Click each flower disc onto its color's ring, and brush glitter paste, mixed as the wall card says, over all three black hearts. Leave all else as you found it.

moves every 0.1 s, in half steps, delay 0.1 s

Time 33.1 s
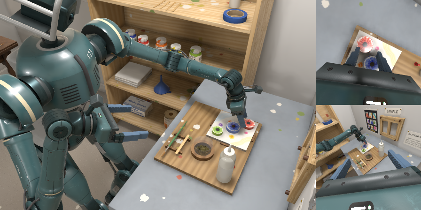C541 R483637391583538541545497411110e413685352 L582707456536593488468500405045e512670516

L416502474500510504500
L416502474502510504500
L421506476502510504500
L450512484501508502500
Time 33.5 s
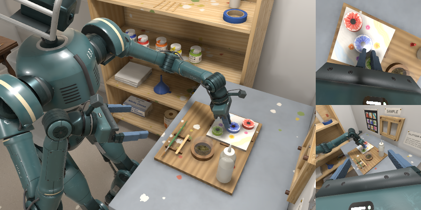C541 R483637391583538541545497411110e413685352 L565708451533593486462499408014e508674520

L481520494
L499524498
L502524499
L502528499
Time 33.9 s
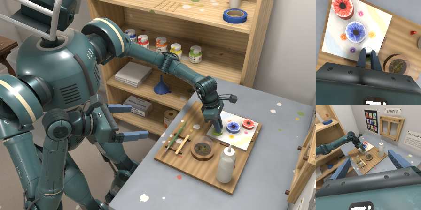C541 R483637391583538541545497411110e413685352 L558710449532594485459499409014e506676522

L504536498
hold
L504530500
L503504501
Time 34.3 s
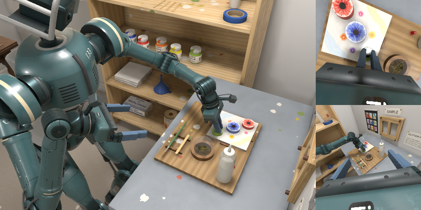C541 R482637391583538540545496411110e413685352 L558711449533593484459499409014e506676522

L505480502
L534474510500496500500
L562482518498490496500
L580498523498488496500
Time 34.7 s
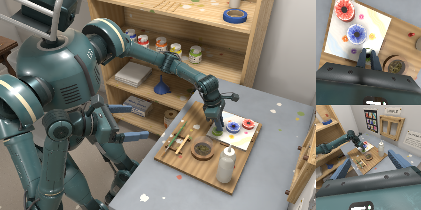C541 R483638391583538540545497411110e413685352 L561708450532594485459500409014e507675521

L579506521498490496500
L551510513498494496500
L518516505
L503522501
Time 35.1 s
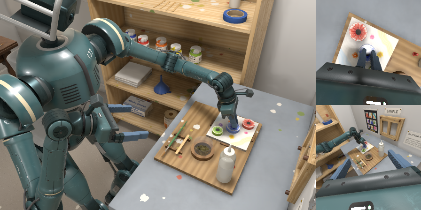C541 R483637391583538540545497411110e413685352 L575709453535593487466499406014e510672518

L500524500
L502528499
L502534499
L502536499
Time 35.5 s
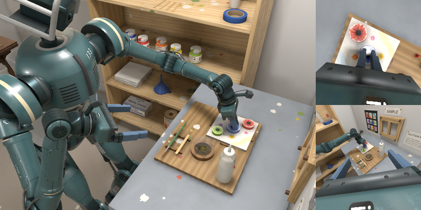C541 R482637391583538541545497411110e413685352 L576711453536592486466499406014e509673518

L503530501
L500504500
L504480503
L531474509500496500500
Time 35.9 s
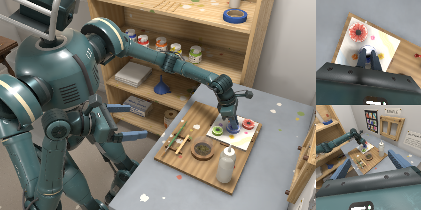C541 R482637391583538540545497411110e413685352 L576711453536592487466500406014e509673518

L560480517498492496500
L577498520498492496500
L577506520498492496500
L549512514
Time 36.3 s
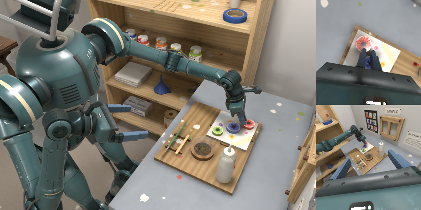C541 R483637391583538540545497411110e413685352 L586707456537592488470499405014e512669514

L518516505
L502522499
L500524500
L500528500
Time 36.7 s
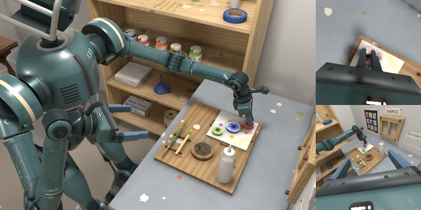C541 R483637391583538540545497411110e413685352 L593710458538592488472499404014e514668511

L500534500
L500536500
L502530499
L500504500
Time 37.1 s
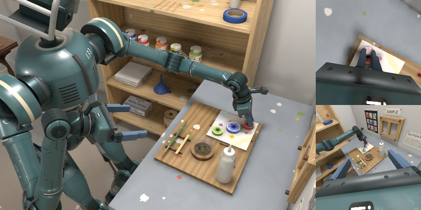C541 R482637391583538541545496411110e413685352 L593710458540591488472499404014e513668511

L498478501e501498502
L498474501
L497480499
hold
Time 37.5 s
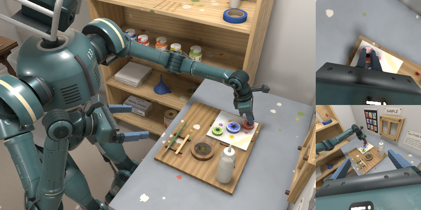C541 R483638391583538540545497411110e413685352 L593708458538592488472499404014e514668511

hold
hold
hold
L485496483494508492540
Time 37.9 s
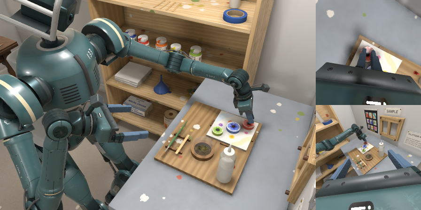C541 R483637391583538540545497411110e413685352 L593707458538592488472499404014e514668511

L468490462488516484540
L449484442482526477540
L442478431479532475540
L436478424477534471540
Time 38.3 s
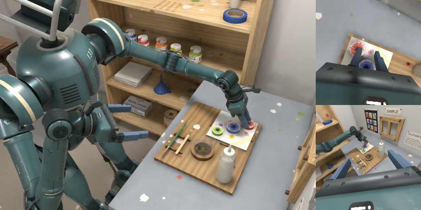C541 R483637391583538541545497411110e413685352 L585704449547585474459494409041e510672517

L436476424477534471533
L434478423477534471500
L433476426477534471500
L430476425475536472500
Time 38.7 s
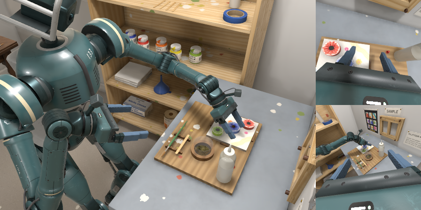C541 R483637391583538541545497411110e413685352 L570699433553567448436491423077e504677524

L432474424475536472500
L430476425477534471500
L432476429477532471500
L443480443480528477500
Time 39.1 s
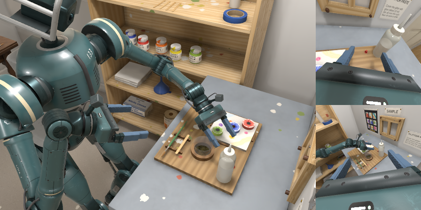C541 R483637391583538541545497411110e413685352 L555694418549546426418495443078e499682526

L459484458485520483500
L474492475493512490500
L486496485496508495500
L495498494
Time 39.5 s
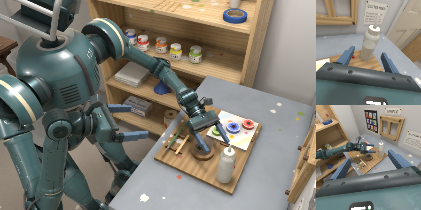C541 R483637391583538541545497411110e413685352 L547691410543534416411500455078e497685525

hold
L500500500
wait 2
L506506486500500500488
L515514471
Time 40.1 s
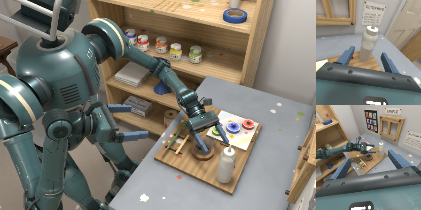C541 R483637391583538540545497411110e413685352 L547691410542533415410499456078e497685525

L524524457
L528526453502500499500
L525524452
L523518455
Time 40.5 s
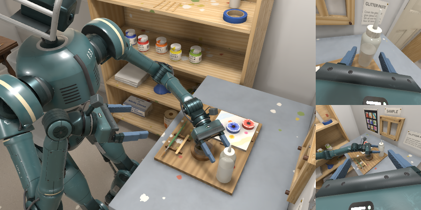C541 R483637391583538540545497411110e413685352 L552695401542533415410500456066e499686517

L522518458
L521516461
L512510474
hold
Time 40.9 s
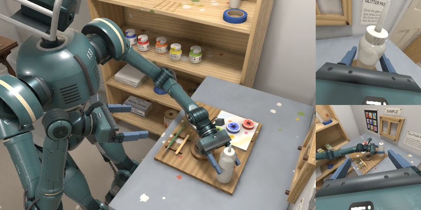C541 R483637391583538540545497411110e413685352 L556699392542533415410500456066e501687507

hold
hold
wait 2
L501500502500500500497
hold
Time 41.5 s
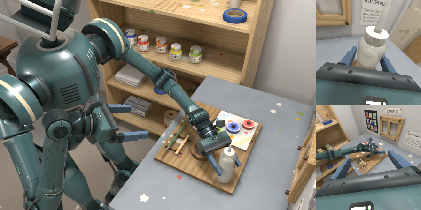C541 R483637391583538540545497411110e413685352 L556699392542533415410500456066e501687505

L500500500500500500497
hold
L500500500500500500497
hold
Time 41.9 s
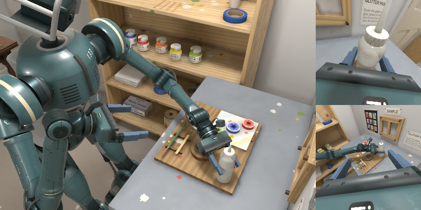C541 R483637391583538540545497411110e413685352 L556699392542533415410500456058e501687506

L500500500500500500497
hold
L500500500500500500497
hold
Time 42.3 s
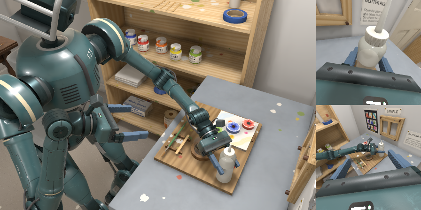C541 R483637391583538540545497411110e413685352 L556699392542533415410500456053e501687506

L500500500500500500497
hold
L500486500
L500460500e513484505
L493440499496500506500
L476440501492498520500
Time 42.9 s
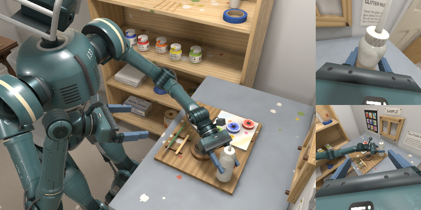C541 R483637391583538541545497411110e413685352 L556696392542533416410500456052e502685506

L455458504487494537500
L436480509484492550500
L423496520482492558500
L417502530481492561500
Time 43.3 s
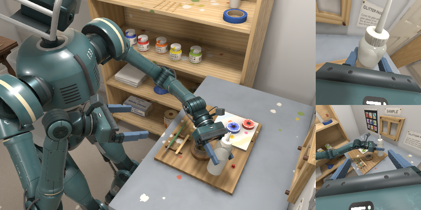C541 R483637391583538541545497411110e413685352 L548687393536536414415475454052e500687507

L415502540481492561500
L415500544481492561500
L419500544481492561500e450524549
L425500543481492561500e451520546
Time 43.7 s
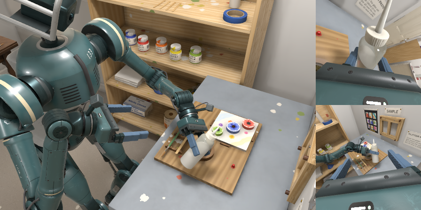C541 R483637391583538541545497411110e413685352 L530687401525538411438436455052e491694515

L435498536481492561500e450518538
L447498528481492561500e453518527
L461498515479492562500e460516513
L476498505481492561500
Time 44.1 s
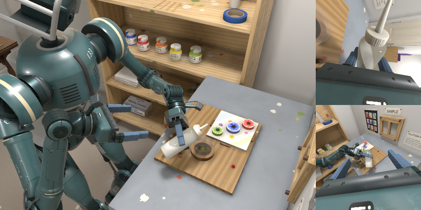C541 R483637391583538541545497411110e413685352 L517687409513534407474411463052e481697523

L488496499481492561500
L497496495481492561500
L508496494481492561500
L513494496481492561500
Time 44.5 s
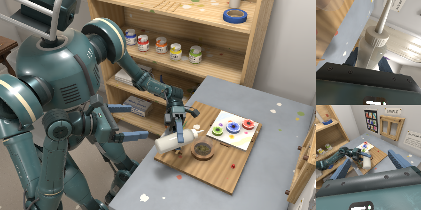C541 R483637391583538541545497411110e413685352 L513687409505526403518405476052e474701522

L519494497481492561500
L525494501483490560500
L528494502483492553500
L526492503486494545500
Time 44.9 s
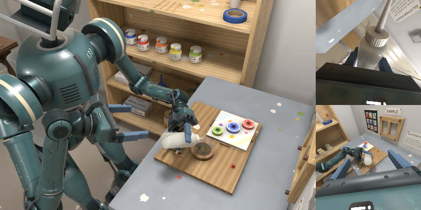C541 R483637391583538540545497411110e413685352 L517686409502514401559420490052e471703517

L521492503489496532500
L512494503493496521500
L507496501496498511500
hold
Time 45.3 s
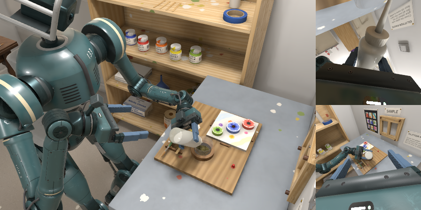C541 R483637391583538540545497411110e413685352 L522684409503507400578438498052e470704515

L500498500500500500500
hold
hold
hold
L500500500500500500490
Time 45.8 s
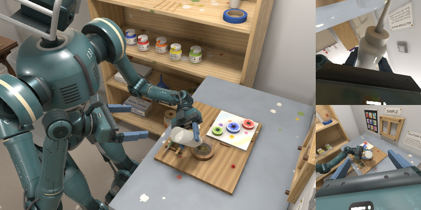C541 R483637391583538540545497411110e413685352 L522684409503506400579439499052e470704515

L500500500500500500490
L500500500500500500490
L500498500500500500490
L500498500500500500490
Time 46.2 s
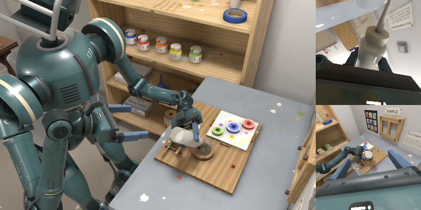C541 R483637391583538540545497411110e413685352 L522684409503506400579439498051e470704515

L500498500500500500490
hold
hold
hold
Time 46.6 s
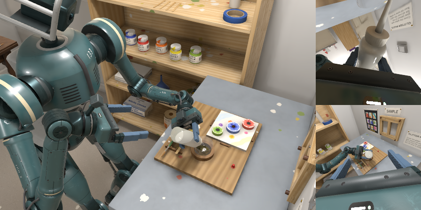C541 R483637391583538540545497411110e413685352 L522684409503506400579439498050e470704515

hold
hold
hold
hold
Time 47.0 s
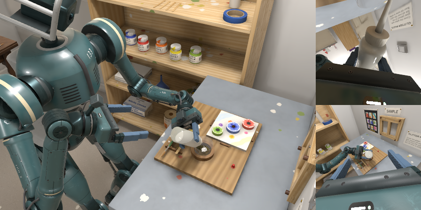C541 R483637391583538540545497411110e413685352 L522684409503506400579439498050e470704515

hold
hold
hold
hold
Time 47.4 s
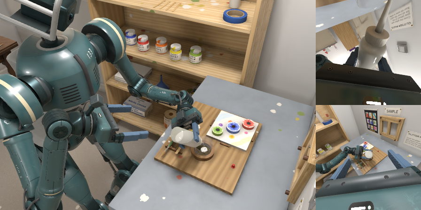C541 R483637391583538540545497411110e413685352 L522684409503506400579439498050e470704515

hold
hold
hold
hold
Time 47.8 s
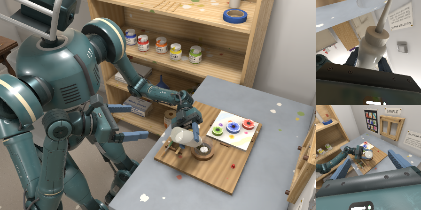C541 R483637391583538540545497411110e413685352 L522684409503506400579439498050e470704515

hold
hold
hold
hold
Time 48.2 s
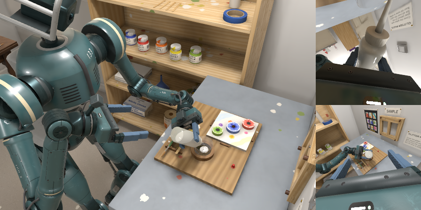C541 R483637391583538540545497411110e413685352 L522684409503506400579439498050e470704515

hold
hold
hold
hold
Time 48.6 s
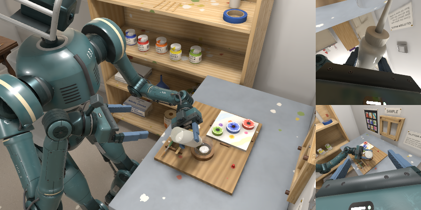C541 R483637391583538540545497411110e413685352 L522684409503506400579439498050e470704515

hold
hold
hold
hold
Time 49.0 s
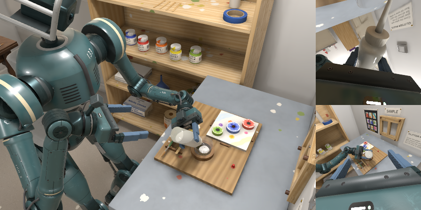C541 R483637391583538540545497411110e413685352 L522684409503506400579439498050e470704515

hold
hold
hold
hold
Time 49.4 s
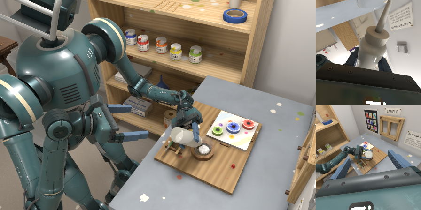C541 R483637391583538540545497411110e413685352 L522684409503506400579439498050e470704515

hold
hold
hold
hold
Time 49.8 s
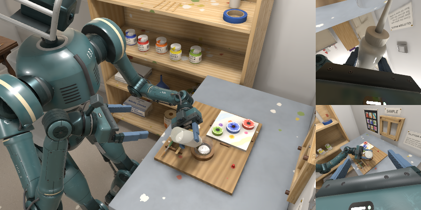C541 R483637391583538540545497411110e413685352 L522684409503506400579439498050e470704515

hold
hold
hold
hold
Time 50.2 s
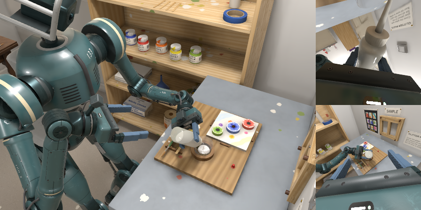C541 R483637391583538540545497411110e413685352 L522684409503506400579439498050e470704515

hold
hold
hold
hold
